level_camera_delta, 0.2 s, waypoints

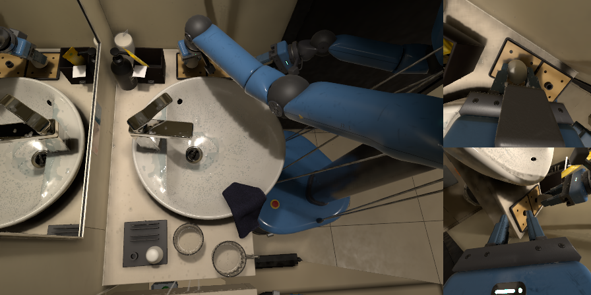R 182 830 566, -81 59 -3, -58 -80 15, 38. L -37 849 607, -11 95 28, 92 0 38, 39. Camera 909, 7 95 32, 100 -8 0

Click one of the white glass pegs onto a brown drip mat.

R499500501 L499503501500500500488
